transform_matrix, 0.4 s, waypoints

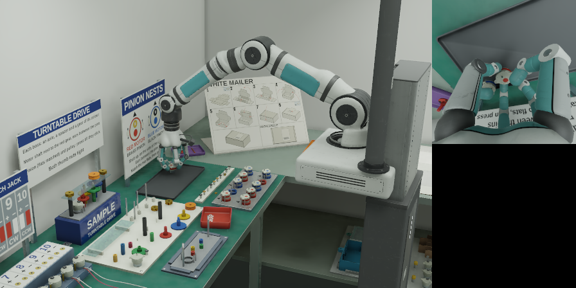R 727 2 39, 0 0 -100, 90 43 0, 28, tips 0 -21 147, 26 -8 109, 13 18 147, -13 18 147, -26 -8 109. Camera -348 1736 885, 43 -83 -35, -89 -46 0
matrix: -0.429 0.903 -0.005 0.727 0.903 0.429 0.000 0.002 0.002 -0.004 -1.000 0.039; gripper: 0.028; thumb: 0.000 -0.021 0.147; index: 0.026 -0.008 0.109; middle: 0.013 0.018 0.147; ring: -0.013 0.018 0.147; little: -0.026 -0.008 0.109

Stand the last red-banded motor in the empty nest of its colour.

matrix: -0.211 0.977 -0.005 0.703 0.977 0.211 -0.002 -0.002 -0.001 -0.005 -1.000 0.083; gripper: 0.013; thumb: 0.000 -0.015 0.144; middle: 0.010 0.014 0.145; ring: -0.010 0.013 0.144
